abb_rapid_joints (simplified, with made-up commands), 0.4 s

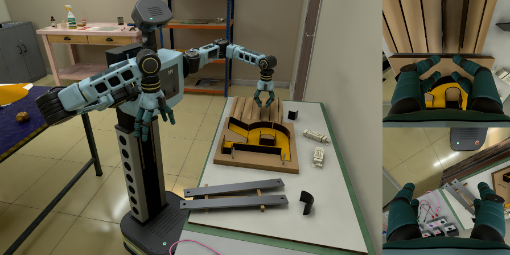R joints 128 73 -95 125 -62 109 146, 337 -269 326, 0 0 -100, 0 100 0, 112, tips 19 -66 131, 19 66 131, -19 66 131, -19 -66 131. L joints 80 97 -84 108 -90 86 36, 368 481 132, 0 0 -100, 91 42 0, 21, tips 19 19 131, 19 -18 131, -19 -19 131, -19 19 131. Torso joints 702. Base. Camera 957 -815 794, -56 66 -50, 77 63 -3
T_ROB_R: MoveAbsJ [128.3,73.0,-95.0,124.6,-61.9,109.1,145.9], v10, fine, tool0;
T_ROB_R: g_MoveTo 111.7;
T_ROB_R: Set_thumb [18.6,-65.9,131.1];
T_ROB_R: Set_index [18.6,65.7,131.2];
T_ROB_R: Set_middle [-18.6,65.7,131.2];
T_ROB_R: Set_ring [-18.6,-65.7,131.2];
T_ROB_L: MoveAbsJ [79.9,97.2,-83.7,108.3,-90.0,86.1,36.3], v10, fine, tool0;
T_ROB_L: g_MoveTo 21.1;
T_ROB_L: Set_thumb [18.5,19.0,130.6];
T_ROB_L: Set_index [18.6,-18.3,130.7];
T_ROB_L: Set_middle [-18.6,-18.7,131.1];
T_ROB_L: Set_ring [-18.6,18.6,130.9];
Set_torso [702.1];
Set_base [0.0,0.0,0.0];

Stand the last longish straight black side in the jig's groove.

T_ROB_L: MoveAbsJ [77.4,96.7,-84.8,95.2,-89.2,82.7,23.6], v150, fine, tool0;
T_ROB_L: Set_thumb [18.5,19.0,130.5];
T_ROB_L: Set_index [18.6,-18.4,130.7];
T_ROB_L: Set_middle [-18.6,-18.8,131.1];
T_ROB_L: Set_ring [-18.6,17.9,130.8];
